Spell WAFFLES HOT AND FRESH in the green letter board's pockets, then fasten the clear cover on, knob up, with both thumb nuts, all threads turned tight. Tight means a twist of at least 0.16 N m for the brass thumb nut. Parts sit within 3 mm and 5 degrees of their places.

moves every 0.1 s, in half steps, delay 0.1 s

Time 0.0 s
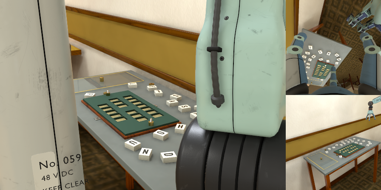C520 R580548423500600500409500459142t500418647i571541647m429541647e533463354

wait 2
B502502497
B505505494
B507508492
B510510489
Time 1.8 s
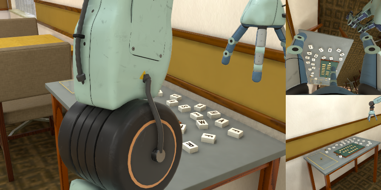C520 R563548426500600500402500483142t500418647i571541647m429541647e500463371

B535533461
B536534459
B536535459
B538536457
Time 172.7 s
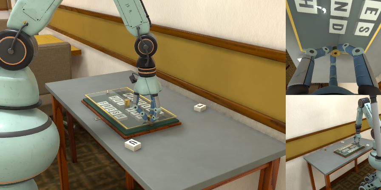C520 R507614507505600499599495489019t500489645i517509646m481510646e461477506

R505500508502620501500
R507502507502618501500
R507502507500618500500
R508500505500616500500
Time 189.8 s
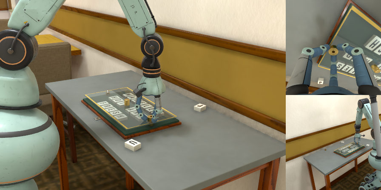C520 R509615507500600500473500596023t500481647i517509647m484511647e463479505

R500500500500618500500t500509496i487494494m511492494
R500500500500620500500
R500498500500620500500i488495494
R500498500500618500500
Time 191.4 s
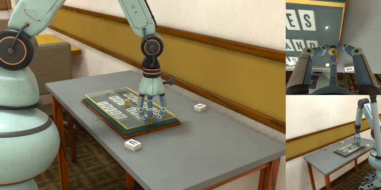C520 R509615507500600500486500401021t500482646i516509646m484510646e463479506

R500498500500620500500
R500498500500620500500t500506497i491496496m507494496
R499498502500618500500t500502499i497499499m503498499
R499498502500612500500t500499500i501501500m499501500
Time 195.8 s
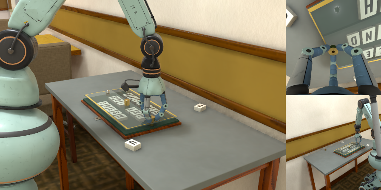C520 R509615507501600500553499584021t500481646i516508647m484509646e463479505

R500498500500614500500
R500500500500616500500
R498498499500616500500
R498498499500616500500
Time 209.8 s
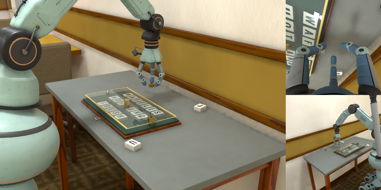C520 R511606585501600500585500553042t500471646i525514646m476515647e460493539

R503506589502404501500
R502508591500404500500
R504510588501406498500
R503512586503404499500
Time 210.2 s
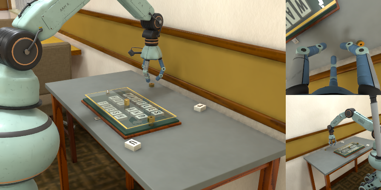C520 R511607605500600500529500596042t500471646i525514646m476515647e461505549

R502518584502404501500
R503522579500406500500
R503528568501418498500
R502530550501436498500
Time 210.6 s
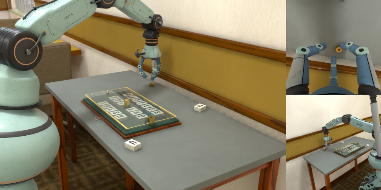C520 R512611622500600500460500592042t500471646i525514646m476515647e462522558

R501528529501460498500
R502524513503482499500
R501512503503494499500
hold
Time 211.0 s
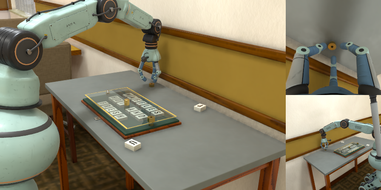C520 R512617628500600501439500579042t500471646i525514646m476515647e462529561

hold
hold
hold
R506514499499502502500
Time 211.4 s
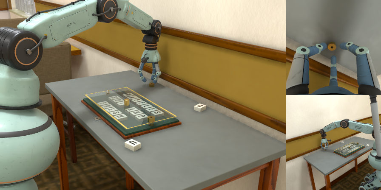C520 R512617628500600501438500579042t500471646i525514646m476515647e462529561

R510528499499504502500
R507528500
R503520499t500504500i496498500m504497500
R500510500
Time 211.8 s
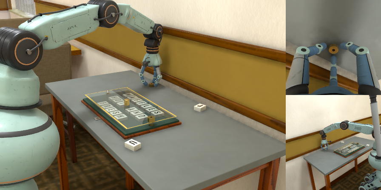C520 R513622628500600500440499580040t500472646i524514647m476514647e464534561

Rt500504500i496498500m504497500
Rt500504500i496498500m504497500
Rt500504500i496498500m504497500
Rt500504500i496498500m504497500
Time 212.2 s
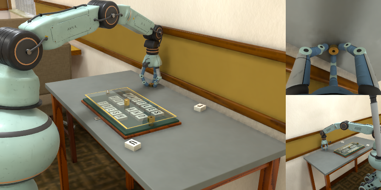C520 R513622628500600500440499580028t500477646i519511647m481511647e464534561

Rt500504500i496497500m505498500
Rt500504500i496497500m505498500
Rt500501500i498498499m503499499
Rt500505497i492496495m508495495
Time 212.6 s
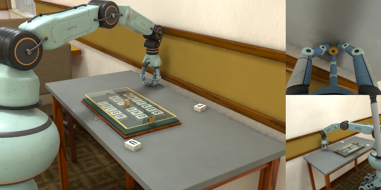C520 R513622628500600501440499580023t500480647i518510647m484509647e464534561

Rt500510495i486493492m513492492
Rt500512495i484492492m514491492
R498496499t500511495i485493493
R496482495500494500500
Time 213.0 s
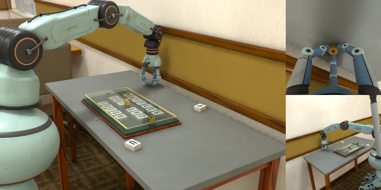C520 R513622627500600500440499580020t500481646i516509646m485508646e463534561

R489466491500486500500i486493493
R474458477500468500500
R456462461500450500500
R442468450500440500500
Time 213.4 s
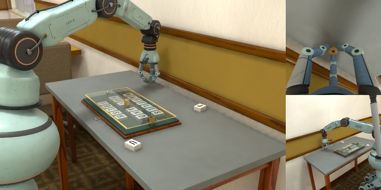C520 R508615622500600501423500564020t500481646i516509646m485508646e460518558

R434476443500434500500
R429482440497432501500
R428486439497432501500
R427490436499430502500
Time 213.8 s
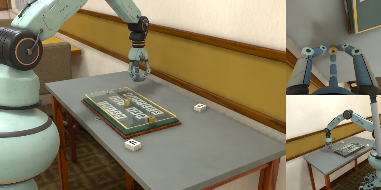C520 R493611610500600500402500519020t500481646i516509646m485508646e453499551

R430492435499430502500
R429496437499430502500
R429496440499432502500
R430498438497432501500
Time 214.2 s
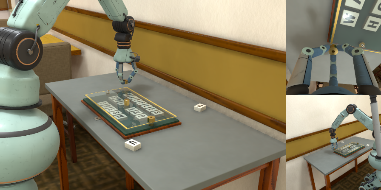C520 R478610596500600501405500467020t500481646i516509646m485508646e446486543

R434500440498432499500
R443502451499442502500
R457504464499454502500
R474506477499470502500
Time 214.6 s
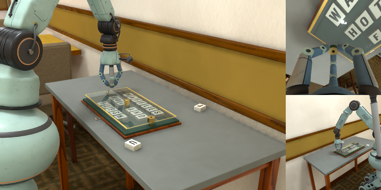C520 R466610585500600500428500431020t500481646i516509646m485508646e440480538

R487506487499482502500
R495504497499492502500
hold
R500500500500500500500
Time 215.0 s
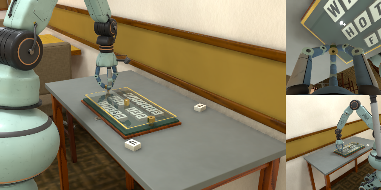C520 R464611584500600500434500425020t500481646i516509646m485508646e440479538

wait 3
R498502499i487494493m512491493
R498506499t500509496i487494494m511492494
R498506499i488494494m510492494
R498506499
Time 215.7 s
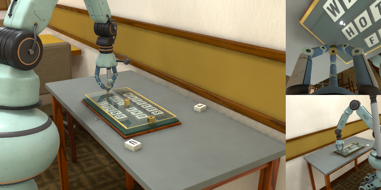C520 R464612583500600500434500425021t500481646i516509646m485508646e440480538

R500506500m510493494
R500506500i489494495
R500506500t500508496
R500508500500508500500i490494495m510493495
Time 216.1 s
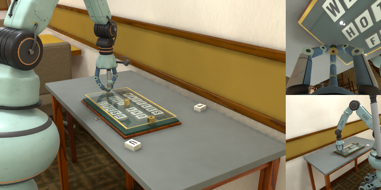C520 R464613583500600500434500425021t500481646i516509646m485508646e441481539

R500504500500550500500
R499502502500594500500
R501502503500614500500
R501502503500618500500
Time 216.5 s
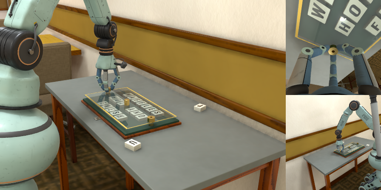C520 R464614583500600500404500473021t500481646i517509646m485508646e441481539

R502502501500620500500
R502502501500618500500
R502502501500618500500
R502502501500618500500i488496495m509493495
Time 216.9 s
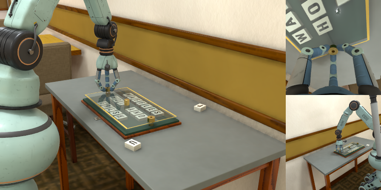C520 R464614584500600501418499558021t500481646i517509646m485508646e441481539

R503502499500620500500
R503502499500622500500
R503502499500622500500
R503502499501620498500
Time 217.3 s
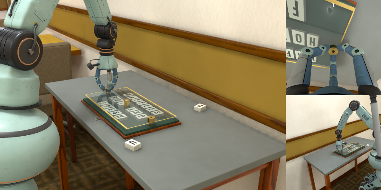C520 R464614583500600501494499600021t500481645i516509646m485508646e441481539

R503502499501618498500
R501502498502620501500
R501502498502620501500
R501502498500620500500
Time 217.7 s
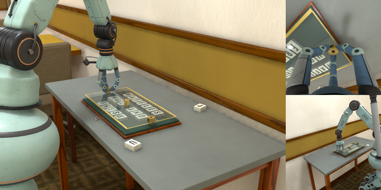C520 R464614583501600501573498568021t500481646i516509646m485508646e441480539

R501502498500620500500
R501502498500620500500
R499502497500618500500
R499502497500622500500
